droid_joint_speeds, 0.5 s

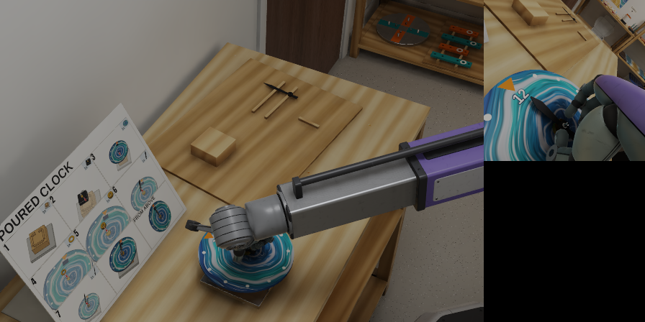R joints -30 83 219 -30 -106 126, 652 235 76, 1 -1 -100, -14 -99 1, 5, tips 18 31 103, 18 66 105, 6 36 84, -9 32 77, -18 32 69. Torso joints 664. Base. Camera 390 1247 1369, 18 -69 -70, -96 -27 1

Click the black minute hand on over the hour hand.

[0.05, 0.05, -0.018, -0.02, -0.03, -0.06, 0.92, 0.000, -0.005, 0.000, 0.000, 0.003, 0.000, 0.000, 0.001, 0.005, 0.000, -0.001, 0.002, -0.001, 0.001, 0.002, 0.000, 0.000, 0.000, 0.000]
